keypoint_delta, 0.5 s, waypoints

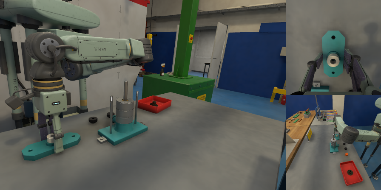R -226 254 383, 0 100 0, -73 0 68, 58. Base. Camera 273, 2 27 96, 100 -7 0

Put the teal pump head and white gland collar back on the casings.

R527361515492501508506501495 B500500500
